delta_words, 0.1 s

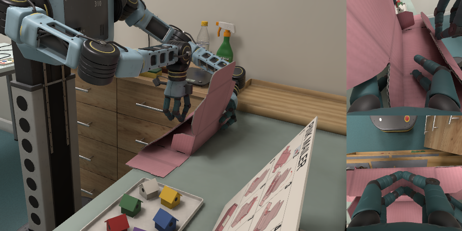R 37 466 1083, 5 100 -3, 50 1 86, 0, tips 19 -8 127, 19 2 126, -19 5 125, -19 -5 126. L 169 479 1093, -39 49 -78, -84 15 52, 38, tips 19 27 131, 19 -27 131, -19 -27 131, -19 26 132. Base. Camera 1313, 2 39 92, 100 -5 0

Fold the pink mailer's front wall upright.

R right 1 down 1 near 3 tipaway 0 open 2t500493503i500508504m500508504r500492504 L down 11 tipright 1 close 15t500501501i500505499m500500500r500511502 B500500500
